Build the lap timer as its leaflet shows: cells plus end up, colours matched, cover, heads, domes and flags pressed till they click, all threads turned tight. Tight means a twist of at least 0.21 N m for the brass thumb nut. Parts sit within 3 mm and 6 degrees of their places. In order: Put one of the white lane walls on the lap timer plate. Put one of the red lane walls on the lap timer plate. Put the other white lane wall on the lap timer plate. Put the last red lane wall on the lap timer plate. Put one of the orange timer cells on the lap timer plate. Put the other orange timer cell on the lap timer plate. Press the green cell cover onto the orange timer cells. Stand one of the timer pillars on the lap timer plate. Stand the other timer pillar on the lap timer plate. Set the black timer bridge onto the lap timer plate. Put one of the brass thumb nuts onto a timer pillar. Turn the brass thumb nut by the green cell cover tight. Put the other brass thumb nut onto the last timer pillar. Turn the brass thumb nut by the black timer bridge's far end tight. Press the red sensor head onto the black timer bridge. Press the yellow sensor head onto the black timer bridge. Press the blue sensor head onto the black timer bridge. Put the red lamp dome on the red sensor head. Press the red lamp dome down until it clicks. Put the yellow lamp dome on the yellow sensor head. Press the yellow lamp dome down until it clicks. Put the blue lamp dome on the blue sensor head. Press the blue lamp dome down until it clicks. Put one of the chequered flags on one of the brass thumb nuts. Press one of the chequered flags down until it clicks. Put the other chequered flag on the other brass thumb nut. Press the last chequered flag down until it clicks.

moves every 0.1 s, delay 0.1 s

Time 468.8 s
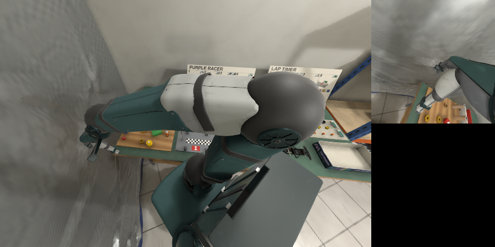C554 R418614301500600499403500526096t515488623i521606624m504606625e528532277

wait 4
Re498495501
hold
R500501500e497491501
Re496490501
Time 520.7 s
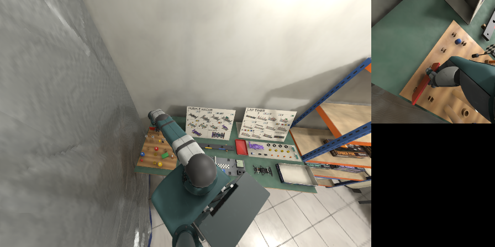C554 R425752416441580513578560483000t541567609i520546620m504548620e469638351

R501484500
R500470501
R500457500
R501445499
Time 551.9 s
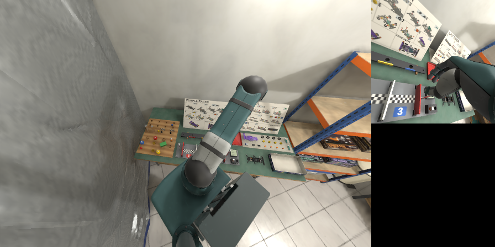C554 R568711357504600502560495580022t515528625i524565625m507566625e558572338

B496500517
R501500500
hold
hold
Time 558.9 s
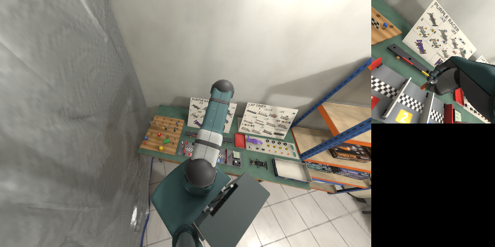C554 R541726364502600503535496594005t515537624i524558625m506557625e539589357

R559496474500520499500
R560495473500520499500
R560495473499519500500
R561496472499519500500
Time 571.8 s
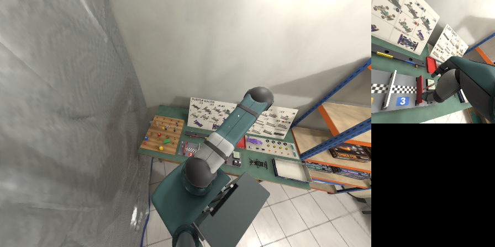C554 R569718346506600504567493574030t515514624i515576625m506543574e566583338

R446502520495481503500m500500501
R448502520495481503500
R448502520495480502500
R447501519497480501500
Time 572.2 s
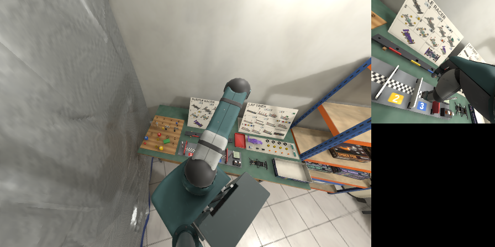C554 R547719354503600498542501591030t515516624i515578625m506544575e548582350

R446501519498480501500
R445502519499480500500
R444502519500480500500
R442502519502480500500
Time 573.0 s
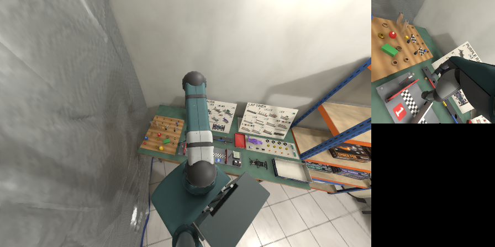C554 R498720372506600501480500598030t515516624i515578625m506544575e500580357

R436503520501483500500
R436507520500484500500
R438513519500485499500
R445526517500488499500
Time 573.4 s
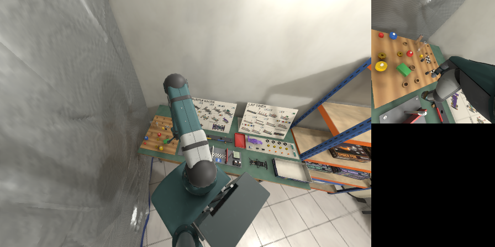C554 R475722380506600504459499591030t515516624i515578625m506544575e487581354

R455540513499491500500
R470548508500494500500
R483548504
R492537501
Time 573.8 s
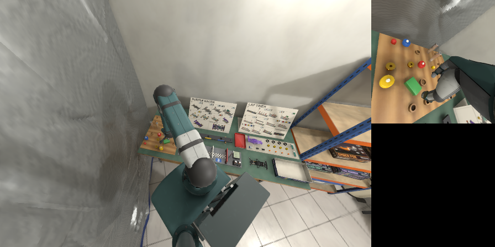C554 R457737386507600504446501584030t515516624i515578625m506544575e475596355

R497524499
R499511499
hold
hold
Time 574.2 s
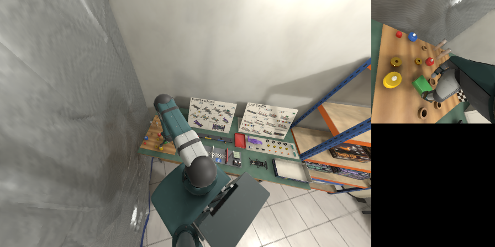C554 R455748386506600504445500584030t515516624i515578625m506544575e473608356

hold
hold
R500505500500499499500
R499511500
R499516500
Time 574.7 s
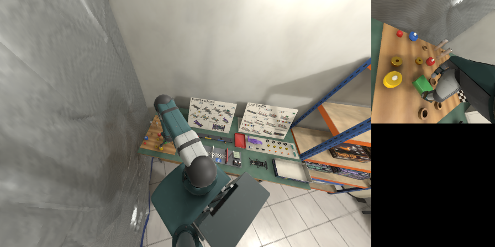C554 R454750386507600504444500583030t515516624i515578625m506544575e473609356

R500519501
R500517500
R500511499
R500505500
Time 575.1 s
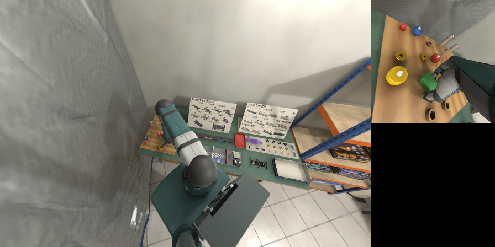C554 R454757386507600504444501583030t515516624i515578625m506544575e473616356

hold
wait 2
Rt500506500i500495500
hold
Rt500505500i500495500
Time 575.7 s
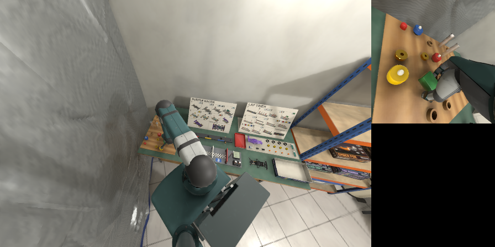C554 R454758386507600504444500583028t515517625i515577625m506544575e473617356

Rt500504500i500495500
Rt500504500i500495500
Rt500504500i500495500
Rt500502499i500498499
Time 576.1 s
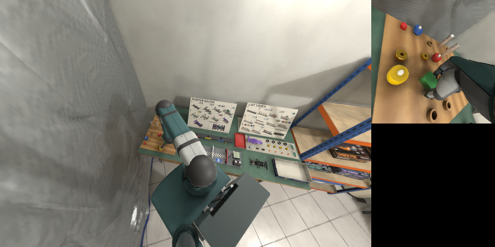C554 R454758386507600504444500583020t515522625i515571626m506543575e473617356

Rt500505499i500495499m500500497
R500500500500502501500
R501500500498506504500m500500497
R501500500496511507500t501506499i501495499m500500497
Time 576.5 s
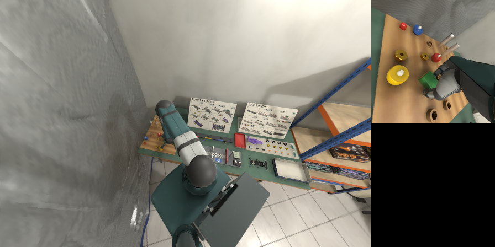C554 R454758386505600504446500584018t515523624i515570625m506544572e473617356

R502500501495516510500i501494499m500500497
R503500501495519512500m500500497
R503500501496519513500
R503501500496519513500m500500498
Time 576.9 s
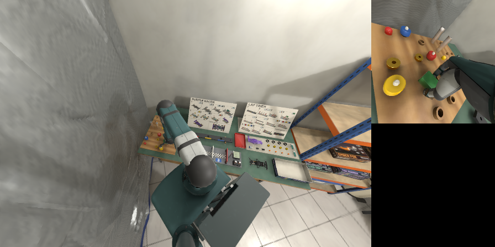C554 R454758386492600497466500594018t515524624i516570625m506544569e474618357

R503501500497518514500
R503501499499518514500
R503501499499517515500
R503501499500515514500
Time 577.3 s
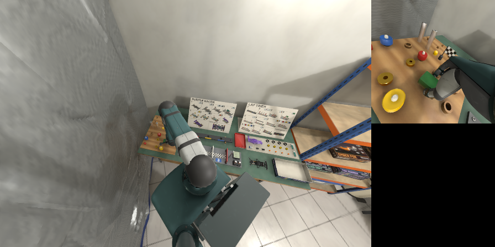C554 R455758386471596498493500600018t515524624i516570625m506544567e476621358

R502501499500511511500
R501501500500507507500
hold
hold
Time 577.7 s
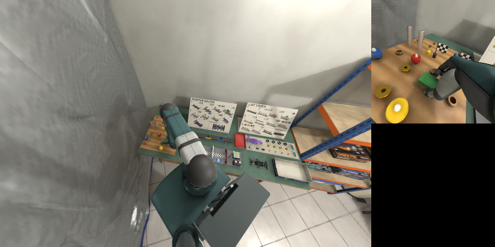C554 R455758386455589505511501599018t515524624i516570625m506544567e477625358

hold
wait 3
Rt500503500i500497500
Rt499500500i500500501
Rt500498500i500502500
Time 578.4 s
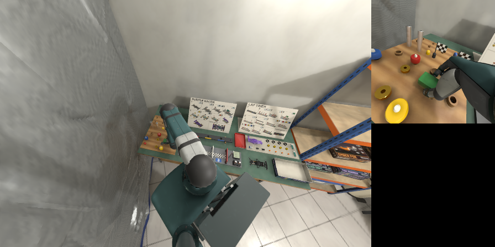C554 R455758386455589505511500599018t515524624i516570626m506544567e477625358

Rt500496500i500504500
R500500500t500495500i500506499m500500502
Rt500495500m500500505
Ri500502500m500500505
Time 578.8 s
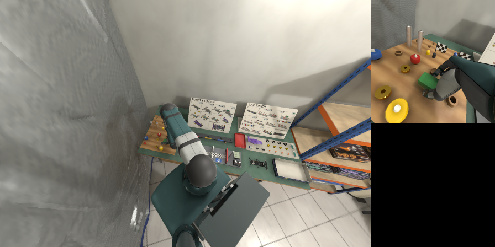C554 R455758386455589505511500599025t515519625i515575625m506543568e477625358

Rt500499500m500500504
R500496500m500500503
R500490500
R500483500
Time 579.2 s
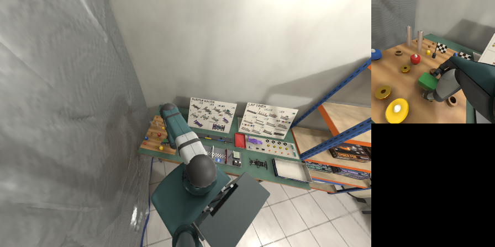C554 R455758386455589505511500599027t515517624i515576626m506543573e477624358

R500477500500499499500
R500479500500497497500
R498486501500494494500
R498493501499494494500
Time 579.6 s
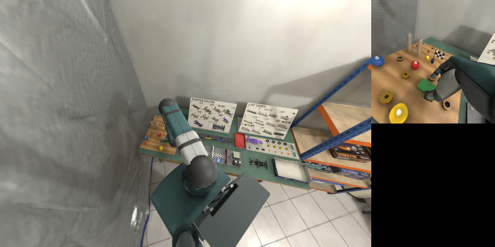C554 R455749386457590504509500600027t515517625i515576626m506543574e477615358

hold
hold
hold
hold
hold
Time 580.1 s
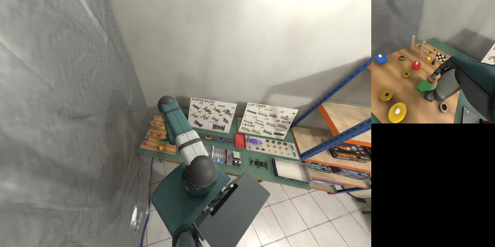C554 R455747386462592501504500600027t515517625i515576626m506543574e477612358

R500504500500498498500t500501500i500499500
R500510500500497497500
R499516500500498498500
R500520500
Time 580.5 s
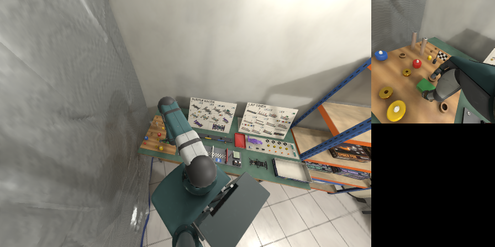C554 R455750386464593500501500600026t515518625i515575626m506543574e476613358

R500517500
R500511500
R501505500
R501502500
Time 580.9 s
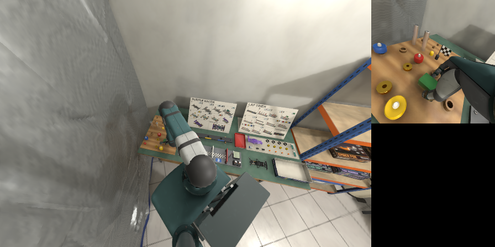C554 R455757386464593500501500600026t515518625i515575626m506543574e476621358

hold
R500500500
Rt500505500i500494500
hold
Rt500505500i500494500
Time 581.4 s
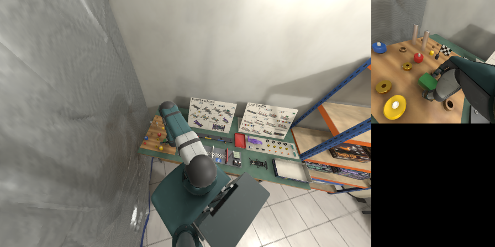C554 R455757386464593500501500600024t515519625i515574626m506543574e476621358

Rt500505500i500494500
Rt500502499i500496499
Rt500505499i500494498m500500497
hold
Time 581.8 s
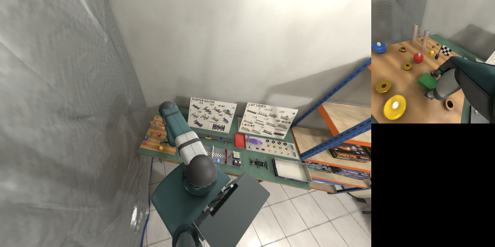C554 R455757386464593500501500600019t515522625i515569626m506543574e476621358

R500500500500503503500t501507499i501494499m500500497
R501500499501506506500m500500497
R502501499501507507500
R502501499500506506500i500494499m500500497
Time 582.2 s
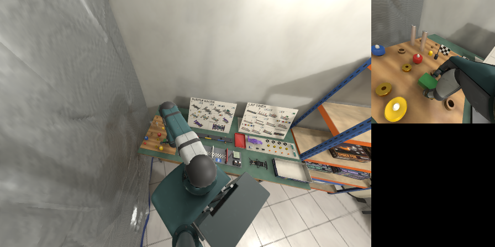C554 R455757386460592502505500600018t515522624i516569625m506544570e477622358

R501500500500504504500
hold
hold
hold
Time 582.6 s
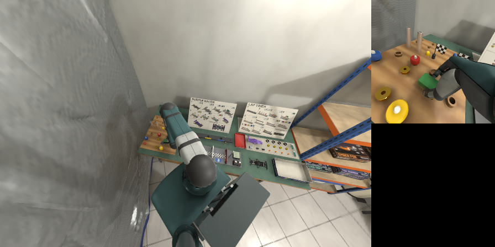C554 R455757386455589505511500599018t515523624i515569626m506544567e477624358

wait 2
Rt500503500i500497500
Rt500499500i500499500
Rt500498500i500502500
Rt500496500i500504500
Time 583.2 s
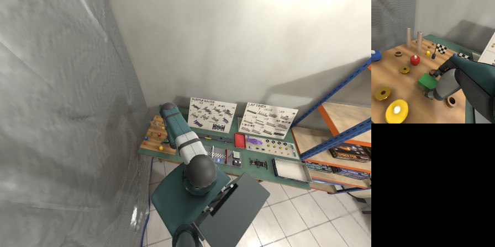C554 R455757386455589505511500599020t515521625i515569626m506543567e477624358

Rt500492500i500510500m500500502
Rt500495500i500508500m500500504
Rm500500505
Ri500501500m500500504
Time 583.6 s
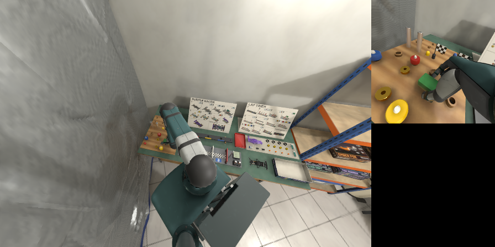C554 R455757386455589505511500599030t515515625i515578626m506543570e477624358

Rm500500503
Ri500501499
R500496500
R500489500
R500482500501499499500
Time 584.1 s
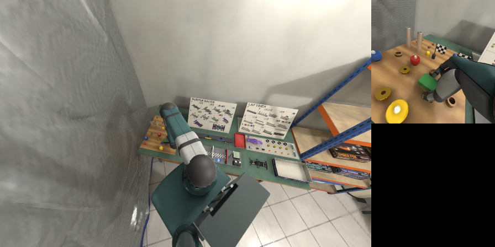C554 R455757386455589505511500599031t515515625i515578625m506543574e477623358

R499477500501497497500
R498480500503492493500
R497490500506485487500
R497497500508480484500
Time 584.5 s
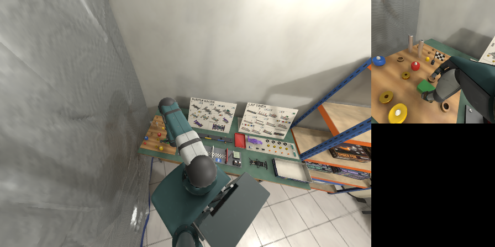C554 R455748386460591504505497600031t515515625i515579625m506543574e477614358

R496500499509478483500
R496499499509478482500
R497499499509478483500
R497500498509478483500
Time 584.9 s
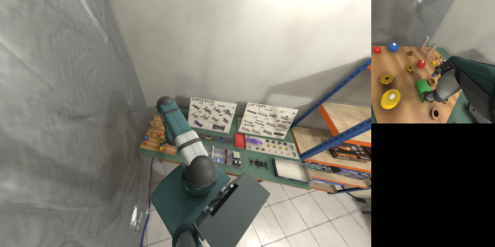C554 R455748386483598508471487595031t515515625i515579625m506543574e475612357

R497500498509478483500
R497500499510478483500
R497500498510478483500
R497500497510478483500
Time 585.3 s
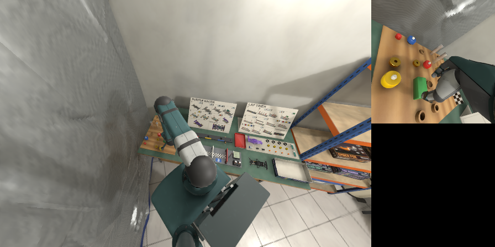C554 R454748386505598520438487578031t515515625i515579625m506543574e472611356

R498501497510478483500
R499501498508481485500
R499501498506485488500
R499500499505490492500
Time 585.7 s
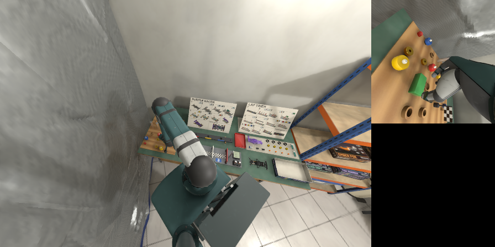C554 R454748386519590538415496553031t515515625i515579625m506543574e470611355

hold
hold
hold
hold
hold
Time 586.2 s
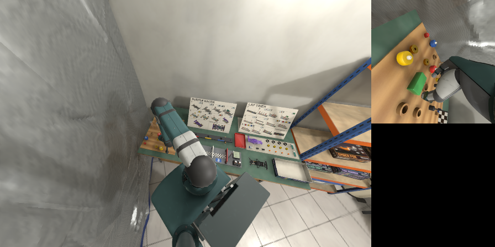C554 R454748386522587544411500545031t515515625i515579625m506543574e469611354

Rt500489500i500510501
hold
hold
hold
R500503499
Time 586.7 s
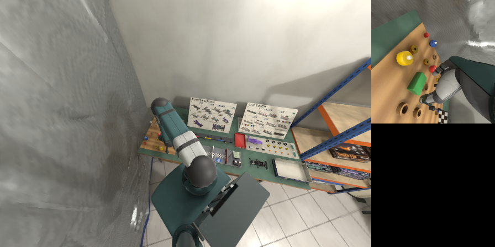C554 R454747386522587544411500545045t515505625i515588626m506543574e469611354

R500508499501499499500
R500513499
R500518500501499500500
R500518500
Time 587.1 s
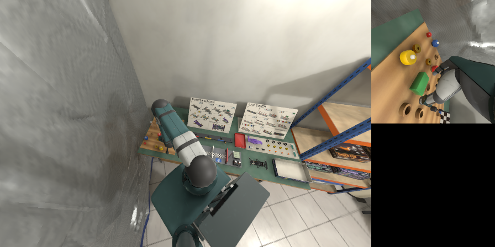C554 R454751385522587545410500544047t515504625i515588626m506543574e469615354

R500514499
R500508499
R500503500
hold
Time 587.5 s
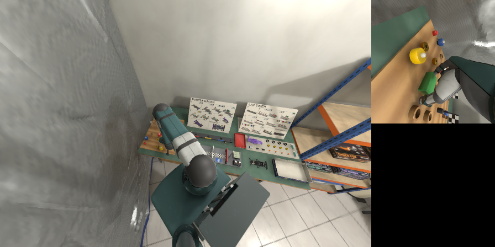C554 R454757385522586545410500543047t515504625i515589626m506543574e469621354

hold
Rt500504500i500498500
hold
Rt500504500i500498500
Rt500504500i500497500
hold
Rt500503500
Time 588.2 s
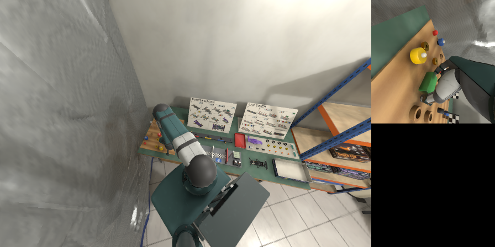C554 R454757385522586545410500543039t515510625i515585626m506543574e469621354

Rt500503500i500497500
Rt500503500
Rt500503500i500497500
Rt500501500i500499500
R500500500499501500500t501504500i501496500m500500498
R500500501496504502500m500500497
R500500501493508504500m500500497
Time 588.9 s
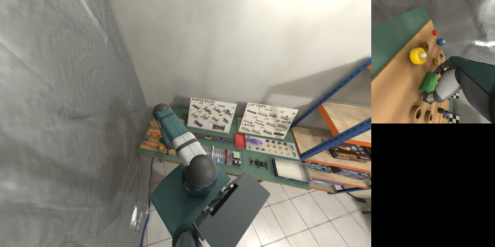C554 R454757385522587544410500545036t515512625i515583626m506543573e469621354

R500499501489513507500t500505499i500495499m500500497
R500499502486518509500m500500497
R500500502486520511500m500500497
R501499502488521511500
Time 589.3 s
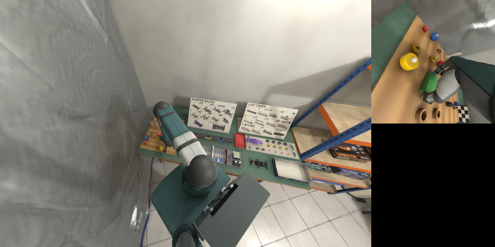C554 R454757385519595523423500563035t515512624i515582625m506543569e470618355

R501499501489521511500
R501500501490521512500
R502500501491522513500
R503500500493522513500
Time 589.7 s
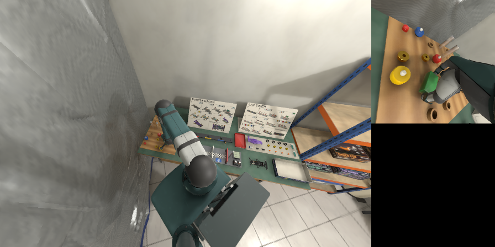C554 R454757385505600503447500585035t515512624i515582625m506543567e472617356

R503500499494521514500
R503501499495521514500
R503501499496521515500
R503501498497520516500
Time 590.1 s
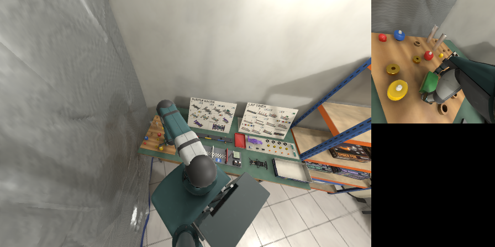C554 R454757384483598496477500597035t515513624i515582625m506543567e474618357

R503501498499520517500
R503501498500519518500
R503501497501518518500
R503503497502517519500
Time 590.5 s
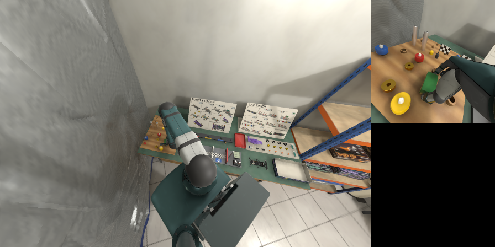C554 R454757384457590503507500600035t515513624i515582625m506543567e476622357

R503503497504515520500
R503503497506514520500
R503503497507512521500
R502503497507511521500
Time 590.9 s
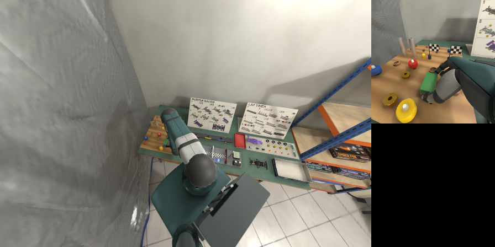C554 R455758383435573521529499596035t515513624i515582625m506543567e477633356

R502503498506508518500
R502502499505505512500
R501501499503503506500
R501501500501501502500
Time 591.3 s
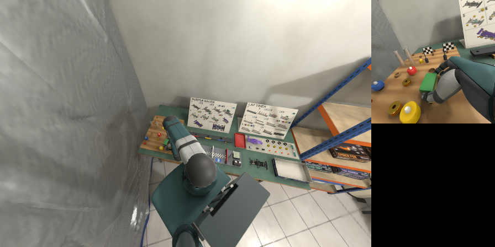C554 R455758383423554533539500592035t515513624i515582625m506543567e478645354

hold
R500500500
Rt501507500i500494500m500501499
Rt502513499i501488499
